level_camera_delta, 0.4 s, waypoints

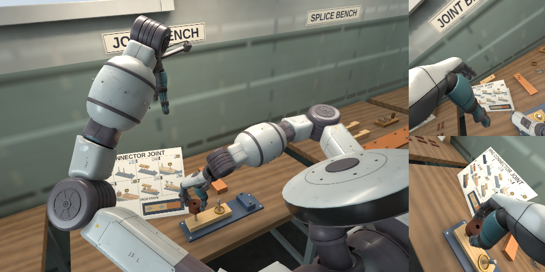R -84 708 747, 0 100 0, -83 0 56, 45, tips 22 24 153, 34 90 155, 9 89 154. L -175 295 803, 0 100 0, 45 0 -89, 119, tips 21 14 152, 30 -130 154, 6 -130 154. Base. Camera 1702, -3 48 88, 100 7 0

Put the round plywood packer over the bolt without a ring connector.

R500508500500500500485t501514497i499493499m500492498 L500500500500500500500 B500500500
